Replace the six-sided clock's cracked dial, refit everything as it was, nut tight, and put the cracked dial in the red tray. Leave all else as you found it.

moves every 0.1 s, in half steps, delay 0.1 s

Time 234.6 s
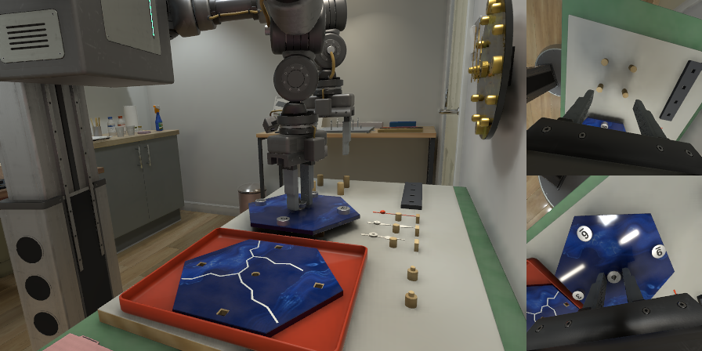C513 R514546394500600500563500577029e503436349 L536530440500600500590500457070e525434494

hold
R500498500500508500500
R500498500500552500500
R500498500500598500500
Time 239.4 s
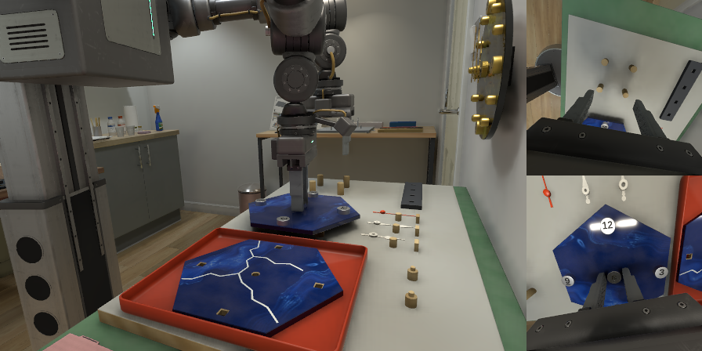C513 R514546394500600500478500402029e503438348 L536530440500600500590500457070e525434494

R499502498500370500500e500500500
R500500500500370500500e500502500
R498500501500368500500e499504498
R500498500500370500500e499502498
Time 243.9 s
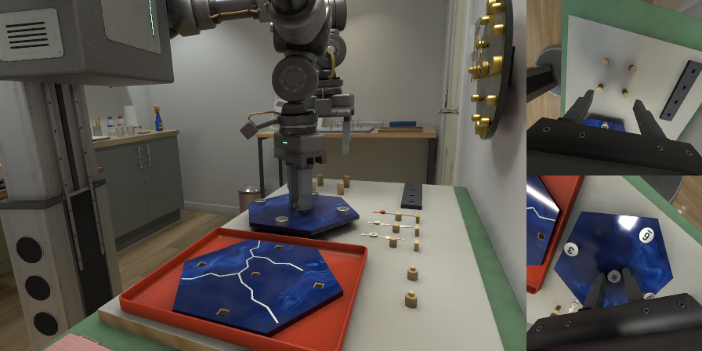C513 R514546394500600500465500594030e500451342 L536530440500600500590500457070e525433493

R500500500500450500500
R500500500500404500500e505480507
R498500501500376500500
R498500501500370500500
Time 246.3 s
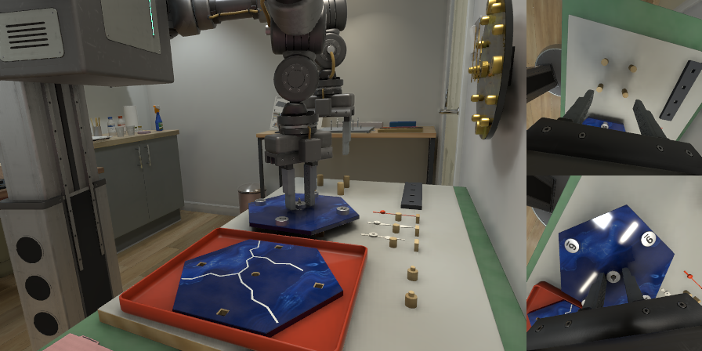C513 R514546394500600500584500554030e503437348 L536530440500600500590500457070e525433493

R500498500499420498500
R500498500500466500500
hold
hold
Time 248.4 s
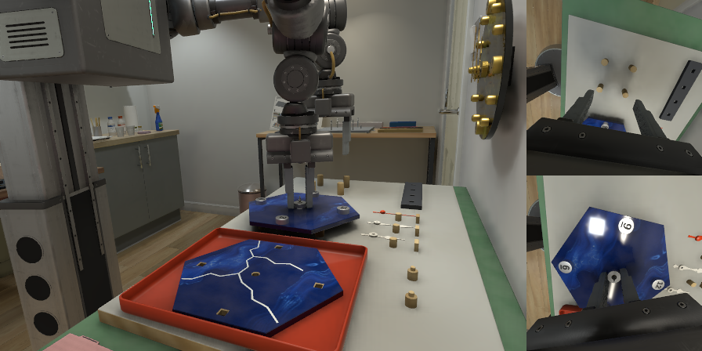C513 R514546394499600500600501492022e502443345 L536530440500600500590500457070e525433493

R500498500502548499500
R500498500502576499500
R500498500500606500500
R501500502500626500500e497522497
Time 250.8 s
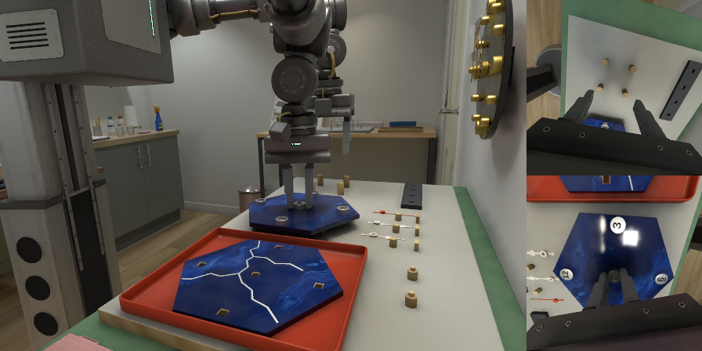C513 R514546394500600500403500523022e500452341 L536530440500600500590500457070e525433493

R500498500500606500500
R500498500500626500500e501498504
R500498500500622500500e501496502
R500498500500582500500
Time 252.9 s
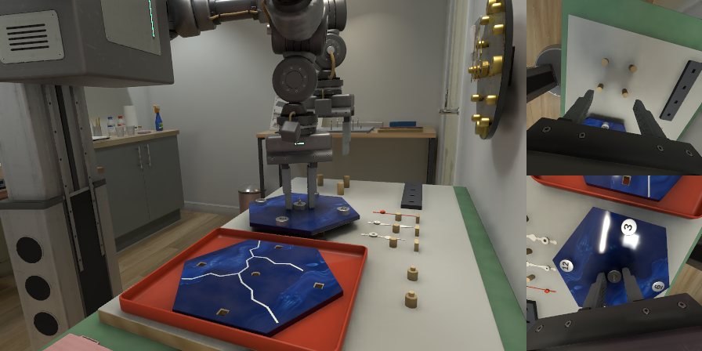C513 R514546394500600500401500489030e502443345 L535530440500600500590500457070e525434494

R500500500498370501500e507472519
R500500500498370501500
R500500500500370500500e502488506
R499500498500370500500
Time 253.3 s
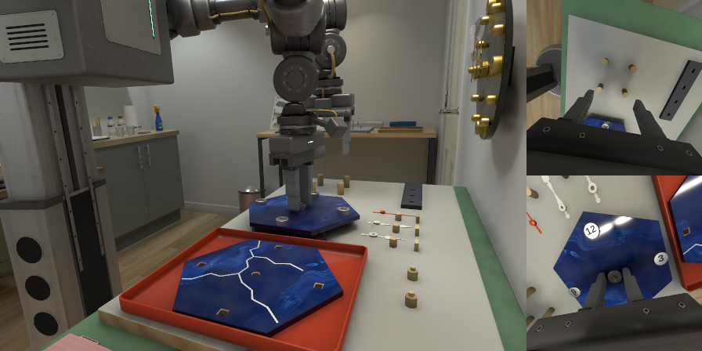C513 R514546394500600500447500415030e503438348 L536530440500600500590500457070e525434494

R499500498500370500500e501500496
R500498500500368500500
R498500501500370500500e499508496
R501500502500370500500
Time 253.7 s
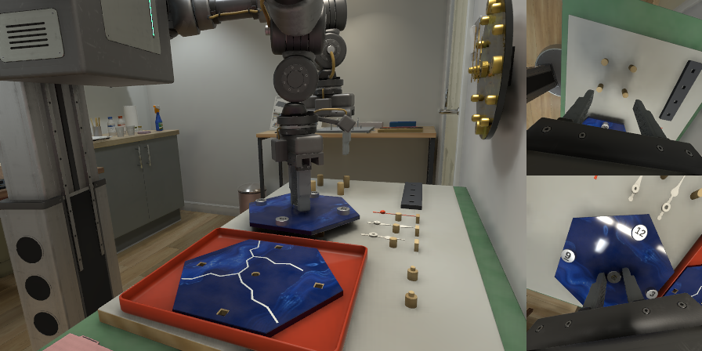C513 R514546394500600500533500406030e503437348 L536530440500600500590500457070e525433493

R498500501498368501500e501504497
R500498500500368500500
R497500499500368500500e499506496
R500500500500370500500
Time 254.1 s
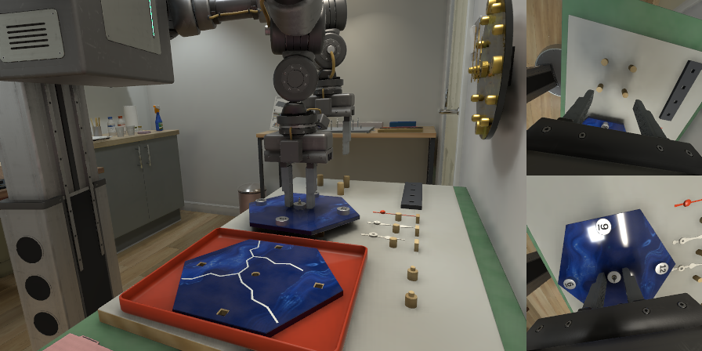C513 R514546394500600500595500468030e503437348 L536530440500600500590500457070e525433493

R500500500500372500500e500500500
R502498499500370500500e500498500
R500500500498370501500
R500500500498396501470
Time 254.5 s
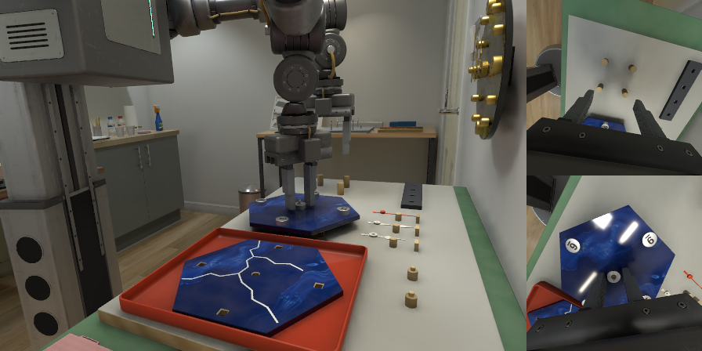C513 R514546394500600500584500554030e503437348 L536530440500600500590500457070e525433493

R500500500500442500500
hold
hold
hold
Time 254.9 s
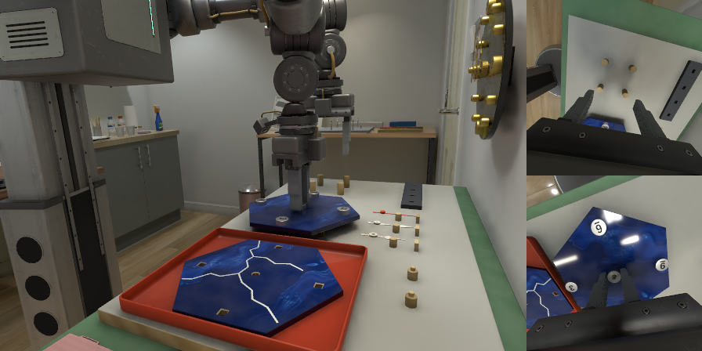C513 R514546394500600500550500586022e503436350 L535530440500600500590500457070e525433493

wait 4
R500500500
hold
hold
R500502500500550500500
R500502500500600500500
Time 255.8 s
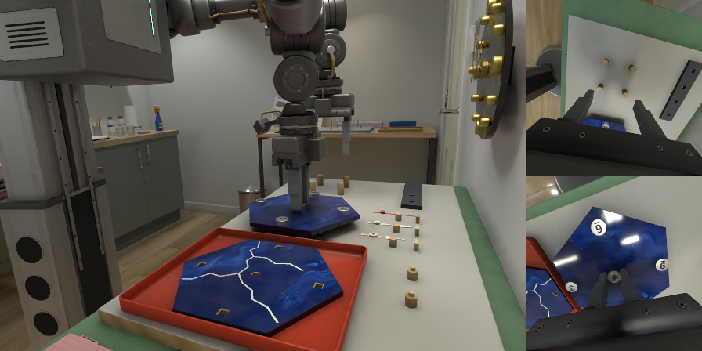C513 R514546394500600500551500586021e503436350 L536530440500600500590500457070e525433493

R500502500502628499500
R500500500502626499500
R500500500500598500500
R502502499500568500500
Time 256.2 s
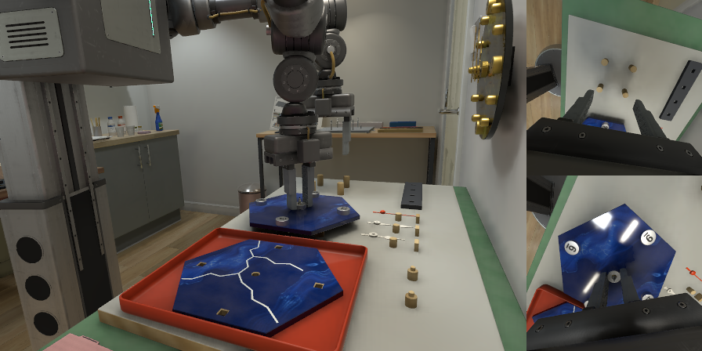C513 R514546394500600500596500529021e503441346 L536530440500600500590500457070e525433493

R502500499499548498500
R502500499499544498500
R502500499500542500500
R502500499500548500500
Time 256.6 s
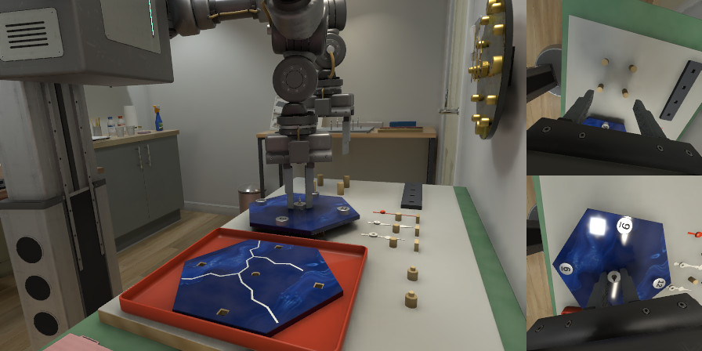C513 R514546394500600500599500488021e502443345 L535530440501600500590500457070e525433493

R502500499499576498500
R502502499499608498500
R502500499499626498500e495524493
R503500501499630498500
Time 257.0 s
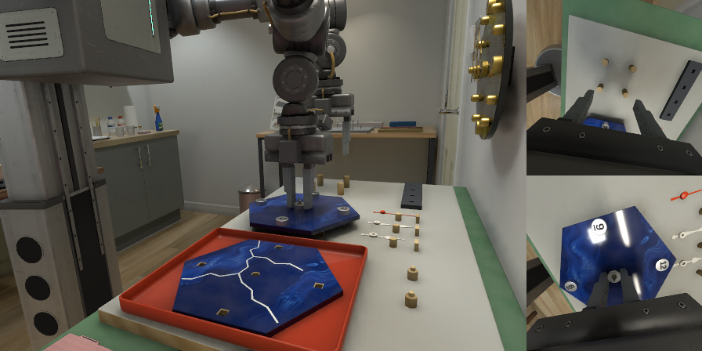C513 R514546394499600500581500442021e501447343 L535530440500600500590500457070e525433493

R503500501499630498500
R502500499499630498500
R502502499501632497500e499506496
R502502499499630498500e501494497
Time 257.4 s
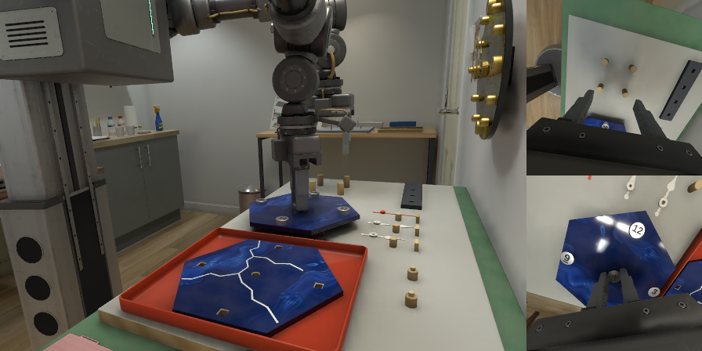C513 R514546394499600500505500400021e500452342 L535530440501600500590500457070e525433493

R502500499500630500500e503492501
R502500499500630500500e501498502
R502500499500630500500
R502500499499630498500e501498504
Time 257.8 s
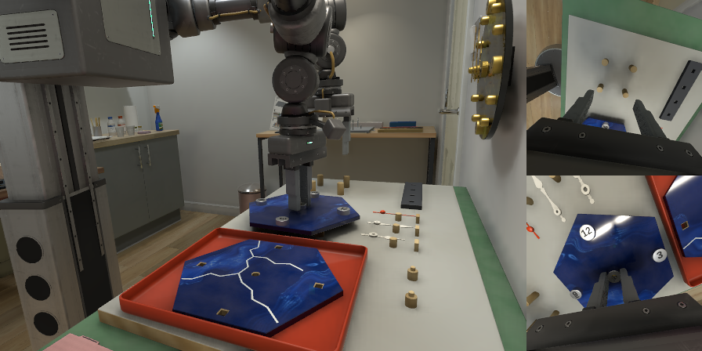C513 R514546394499600500424500434021e500451341 L535530440500600500590500457070e525434494

R502500499499630498500
R502500499500624500500e499502498
R502500499500464500500e500498500
hold
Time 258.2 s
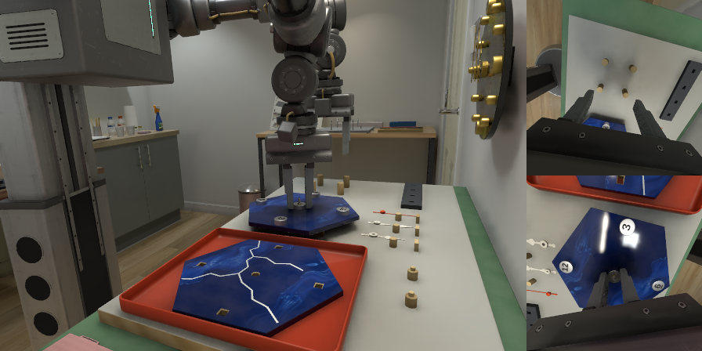C513 R514546394500600500401500515021e500452341 L535530440500600500590500457070e525434493

hold
hold
hold
R502500499500504500500
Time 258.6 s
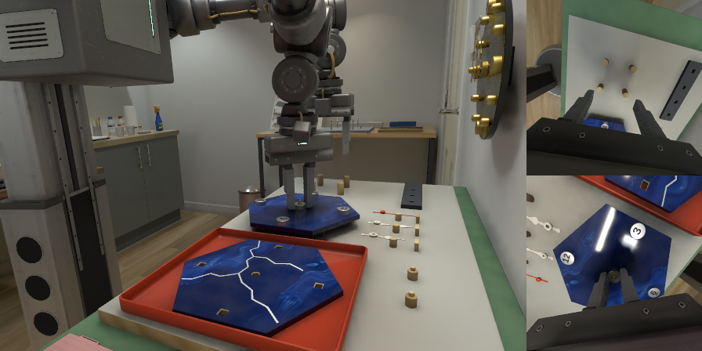C513 R514546394500600500402500481021e500452341 L535530440501600500590500457070e525434493

R502500499500510500500
R500500500500514500500
R500500500499514498500
hold
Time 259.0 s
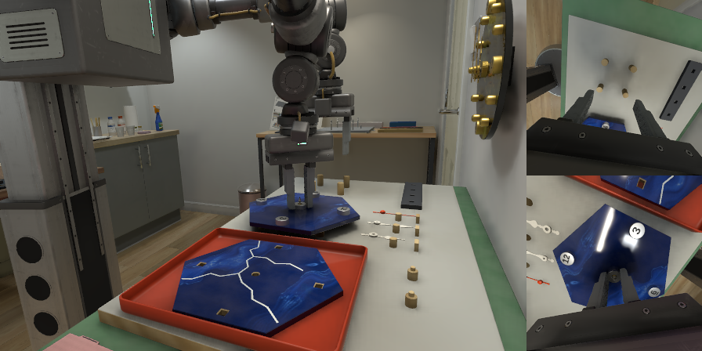C513 R514546394499600500401500486021e500452341 L535530440500600500590500457070e525434493

hold
hold
R502500499500502500510
R502500499500502500504
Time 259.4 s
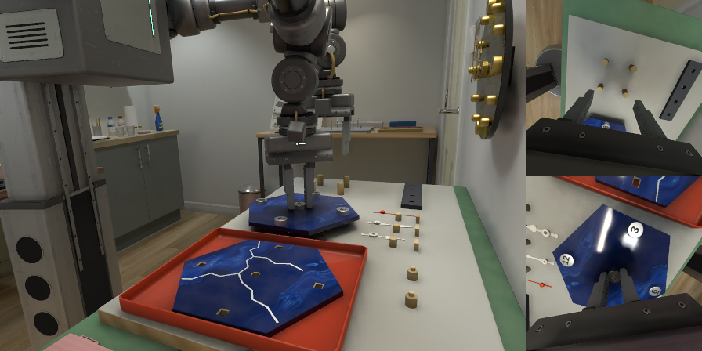C513 R514546394500600500401500490021e500452341 L535530440500600500590500457070e525433493

R500492500
R498478501e504474501
R505466496500492500500e506454500
R519462487500478500500e503446497
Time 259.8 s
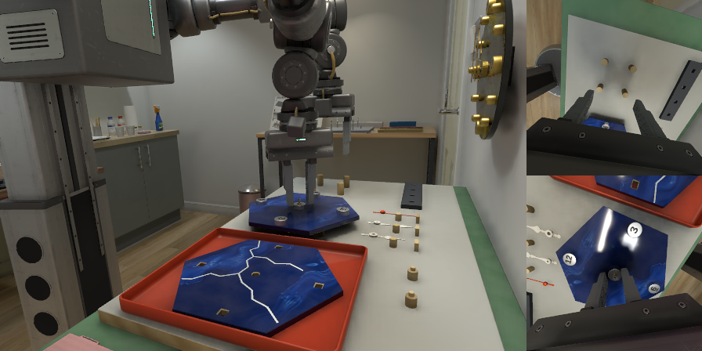C513 R514544394500600500400500490025e500450341 L536530440500600500590500457070e525434493

R538470474500460500500e498454488
R558484459500440500500
R567500449500428500500
R576496446499422498500
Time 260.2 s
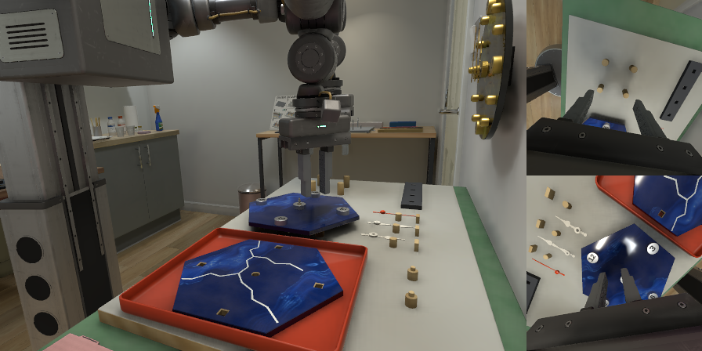C513 R522539388500600500408500460025e501442340 L535530440500600500590500457070e525434493

R571504448499424498500
R569508450499426498500
R558522459498436501500
R541540471498454501500
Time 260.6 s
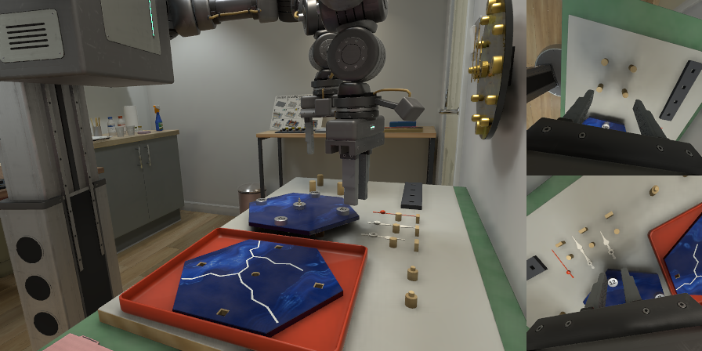C513 R536540378500600500440500420025e500439339 L535530440501600500590500457070e525434493

R523550486500474500500
R508546493
R504528499
R500514500499500498500
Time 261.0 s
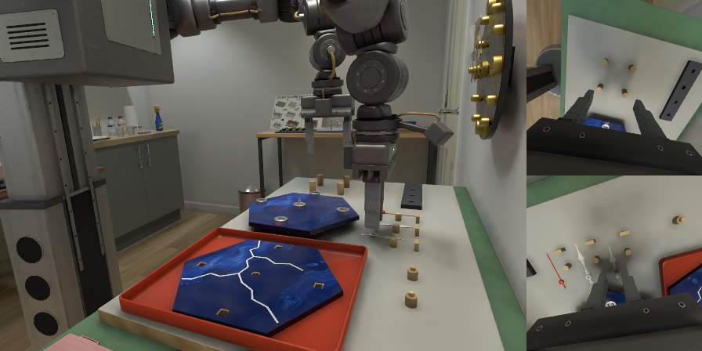C513 R540549374499600500454500411025e501444342 L536530440500600500590500457070e525434493

hold
R498500501
hold
hold
hold
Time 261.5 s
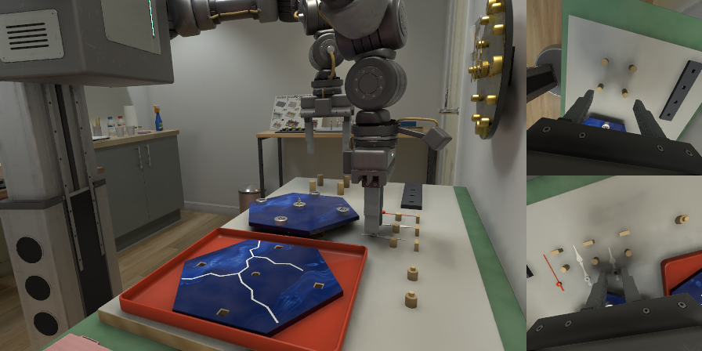C513 R540550375500600500454500411025e501445342 L536530440500600500590500457070e525434493

R499506498500498500500
R499510496500496500500
R499514496500496500500
R499512498
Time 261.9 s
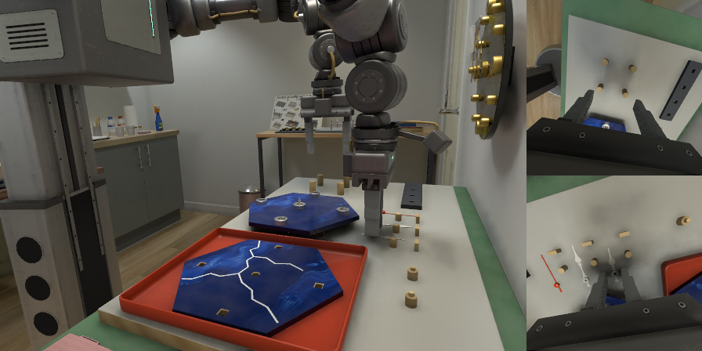C513 R540551374500600500455500411025e501446342 L536530440500600500590500457070e525434493

R498508501
hold
hold
R500500500500500500475
hold
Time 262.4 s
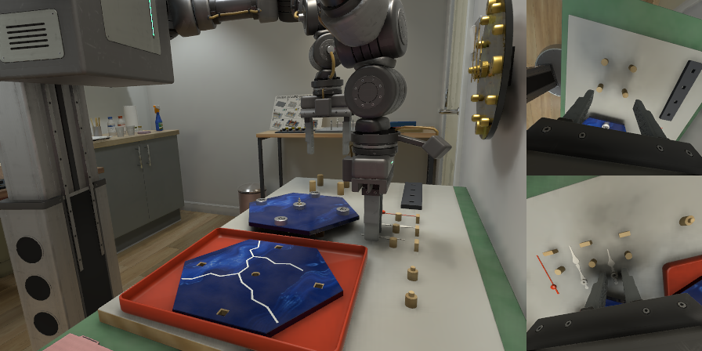C513 R540553374500600500456500410025e501447343 L536530440500600500590500457070e525434493

hold
hold
hold
hold
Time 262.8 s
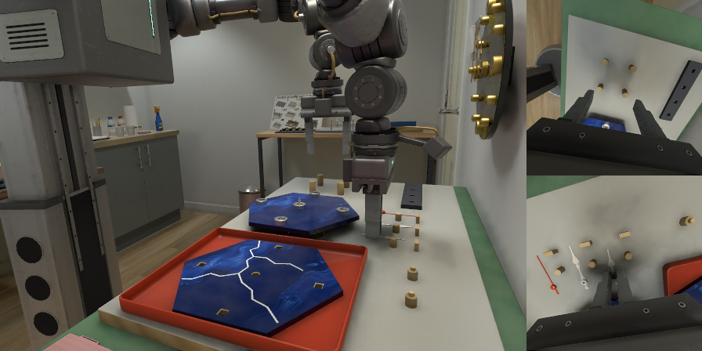C513 R540553374500600500456500410011e501447343 L536530440500600500590500457070e525434493

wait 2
R500486500
R498468501
R495444504
R485432512
R461444533
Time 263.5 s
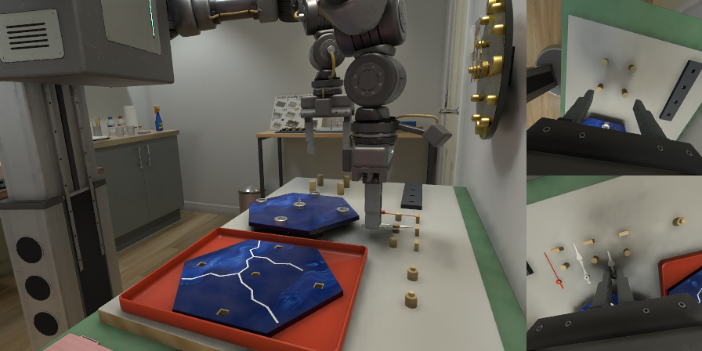C513 R540547374500600500456500410011e501443341 L536530440500600500590500457070e525434493

R432470553501502502500
R415490566
R414496570500504500500
R416500568e509502526
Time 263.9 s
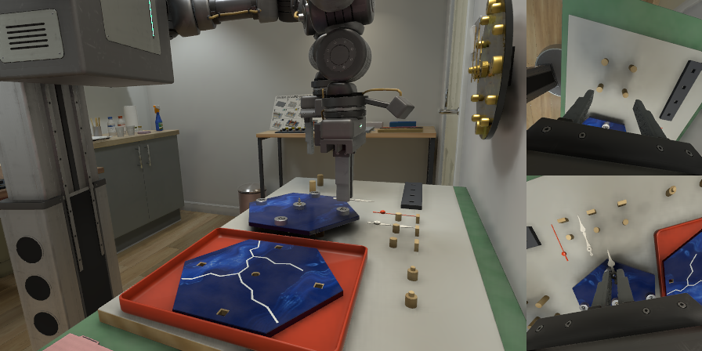C513 R529539383500600500455500411011e501438340 L535530440500600500590500457070e525434493

R422502561
R444504545
R464508530501502502500
R485506512
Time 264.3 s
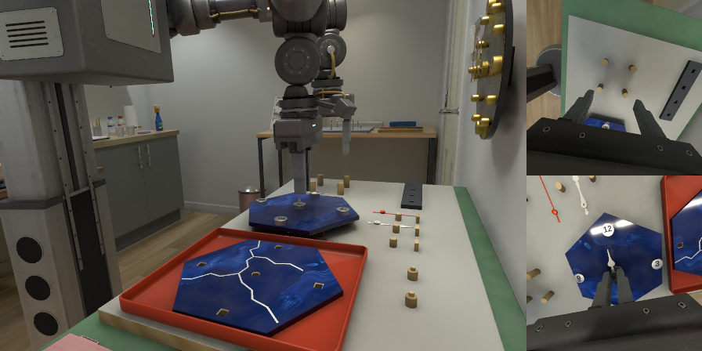C513 R514540396501600500454500411011e502439345 L535530440500600500590500457070e525433493

hold
hold
hold
hold
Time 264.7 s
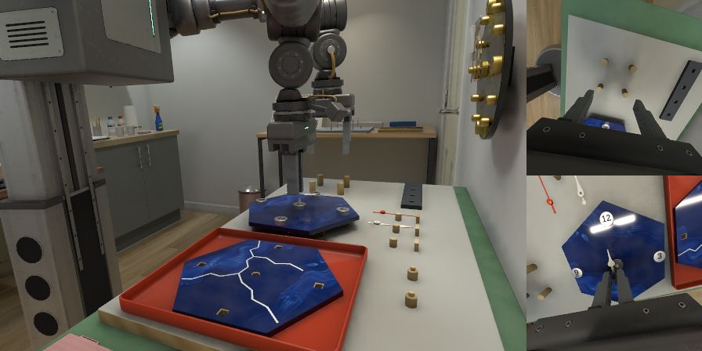C513 R512540397500600500453500412011e503440346 L536530440500600500590500457070e525433493

hold
hold
R500500500
hold
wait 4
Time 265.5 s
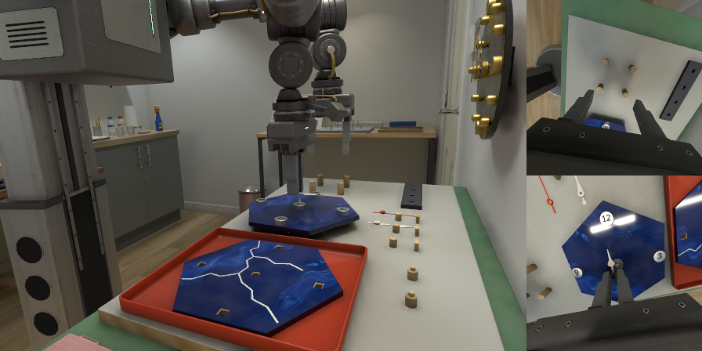C513 R512540397500600500453500412011e503440346 L536530440500600500590500457070e525433493

hold
R501500497
R502500495
R503500490
R504500488
R506500487500502500500
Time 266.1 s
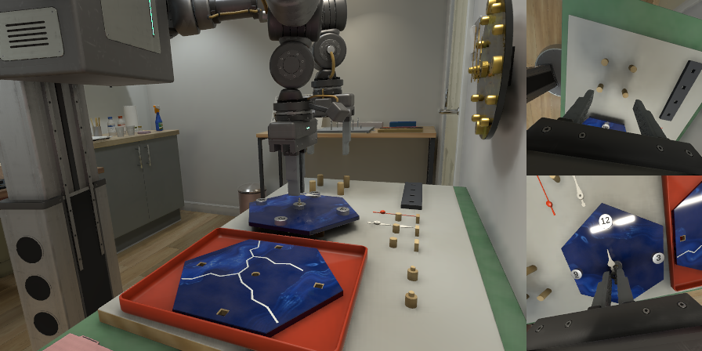C513 R513541396500600500453500412011e502440345 L536530440500600500590500457070e525433493

R505500490
R502500495
R501502497
R500502500
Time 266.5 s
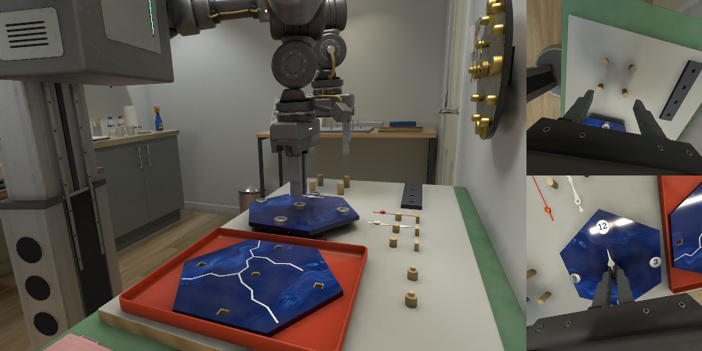C513 R514541394500600500452500412011e502440343 L536530440500600500590500457070e525433493

R500506500
R500510500
R500512500
R498512501
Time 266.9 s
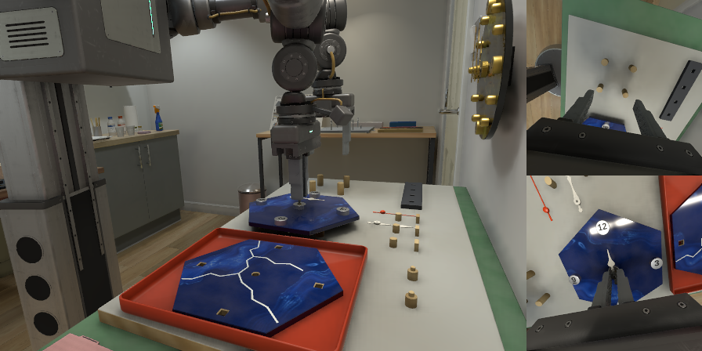C513 R514542394500600500452500412011e502441343 L536530440500600500590500457070e525433493

R498512501
R498512501
hold
hold
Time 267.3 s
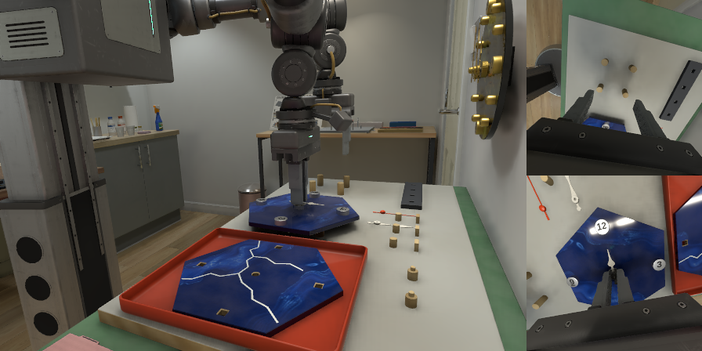C513 R514544394500600500452500412011e502443344 L535530440500600500590500457070e525433493

R500502500500500500512
R500498500
R500486500
R506472498 L500500500
R533468493
R565480486
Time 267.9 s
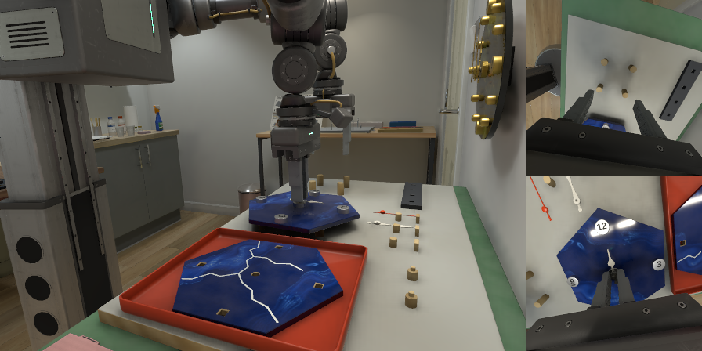C513 R514542394500600500452500412020e502441343 L536530440500600500590500457070e525433493

R593492480
R604500476e506494523
R604506476e510496535
R596512479500502500500e513512542
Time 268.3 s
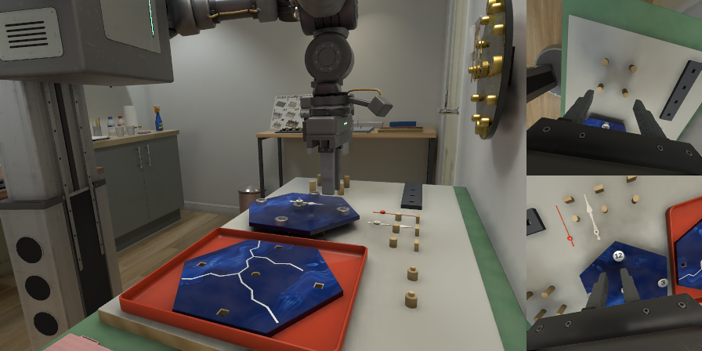C513 R530539390500600500452500412023e503439346 L535530440501600500590500457070e525434493

R571528486e508528540
R544548491
R520550495
R506540498
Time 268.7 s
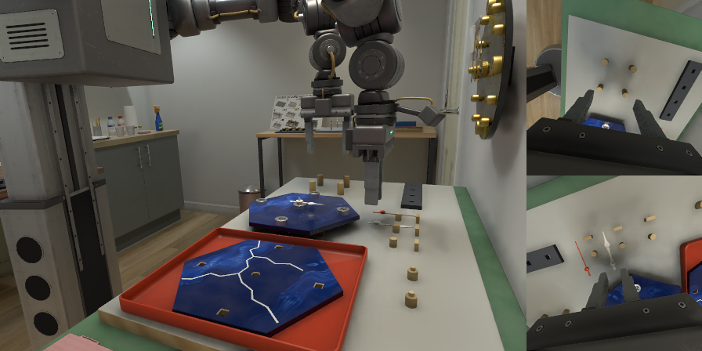C513 R545544387499600500451500413023e504443354 L535530440500600500590500457070e525434493

R500522500
hold
hold
hold
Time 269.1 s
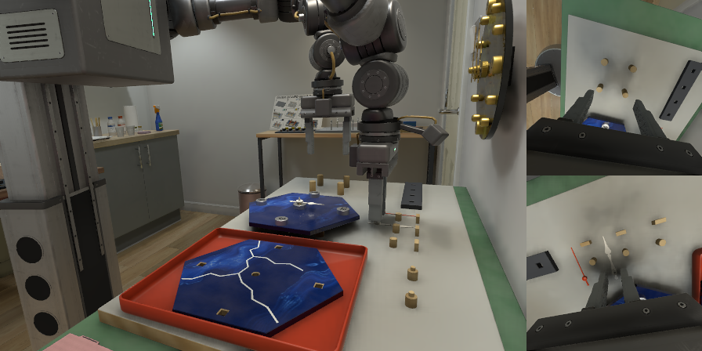C513 R546550387500600500451500413023e504447355 L536530440500600500590500457070e525434493

R500500500
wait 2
R500504500500494500500
R501510497500490500500
R501514497500492500500
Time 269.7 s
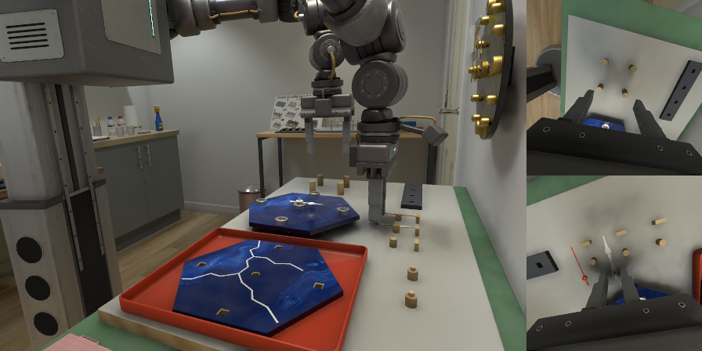C513 R546550387500600500452500412023e504448355 L536530440500600500590500457070e525434493

R499514498500496500500
R498510501
hold
hold
